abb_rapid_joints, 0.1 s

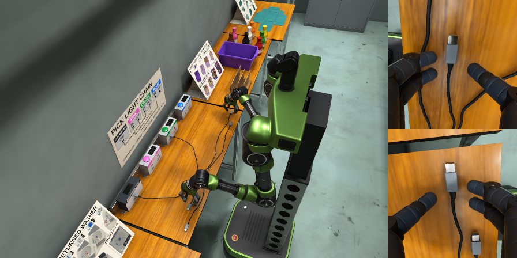R joints 39 -5 120 19 -78 138, 407 -469 42, 0 -19 -98, -100 -3 0, 37, tips 0 -28 145, 12 26 147, -12 27 146. L joints 16 -18 132 4 -73 163, 387 317 43, 0 12 -99, 100 3 0, 36, tips 0 27 145, 12 -26 146, -12 -25 147. Torso joints 688. Base. Camera -40 1027 1498, 31 -61 -73, -92 -40 -6
T_ROB_R: MoveAbsJ [39.3,-5.5,120.2,18.6,-77.7,137.5], vmax, fine, tool0;
T_ROB_R: g_MoveTo 36.8;
T_ROB_R: Set_thumb [0.0,-27.6,145.3];
T_ROB_R: Set_index [11.5,25.5,146.7];
T_ROB_R: Set_middle [-11.5,27.2,146.1];
T_ROB_L: MoveAbsJ [16.0,-18.5,132.2,4.3,-73.3,163.2], vmax, fine, tool0;
T_ROB_L: g_MoveTo 36.0;
T_ROB_L: Set_thumb [0.0,27.1,145.5];
T_ROB_L: Set_index [11.5,-26.4,146.5];
T_ROB_L: Set_middle [-11.5,-25.5,146.8];
Set_torso [688.0];
Set_base [0.0,0.0,0.0];

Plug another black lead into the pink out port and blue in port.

T_ROB_R: MoveAbsJ [44.7,-1.7,113.7,27.3,-81.9,136.9], vmax, fine, tool0;
T_ROB_R: g_MoveTo 28.1;
T_ROB_R: Set_thumb [0.0,-23.4,145.3];
T_ROB_R: Set_index [11.5,20.4,146.8];
T_ROB_R: Set_middle [-11.5,23.1,146.1];
T_ROB_L: MoveAbsJ [22.4,-18.2,128.8,13.3,-72.3,159.2], vmax, fine, tool0;
T_ROB_L: g_MoveTo 26.4;
T_ROB_L: Set_thumb [0.0,22.0,145.5];
T_ROB_L: Set_index [11.5,-21.4,146.5];
T_ROB_L: Set_middle [-11.5,-19.4,146.9];
